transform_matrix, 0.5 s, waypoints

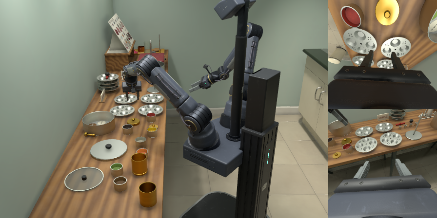R 438 -239 137, 76 42 -50, 49 -87 0, 76. L 622 111 137, 28 -25 -93, 67 74 1, 52. Base. Camera -790 1336 949, 62 -66 -43, -74 -67 -3
right matrix: 0.439 0.487 0.755 0.438 0.242 -0.874 0.422 -0.239 0.865 -0.003 -0.501 0.137; gripper: 0.076
left matrix: -0.688 0.668 0.284 0.622 0.620 0.744 -0.248 0.111 -0.377 0.005 -0.926 0.137; gripper: 0.052
base: 0.000 0.000 0.000

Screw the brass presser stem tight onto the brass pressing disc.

right matrix: 0.440 0.486 0.755 0.438 0.242 -0.874 0.422 -0.239 0.865 -0.003 -0.502 0.138
left matrix: -0.638 0.729 0.249 0.622 0.681 0.685 -0.259 0.296 -0.359 0.004 -0.933 0.140; gripper: 0.081
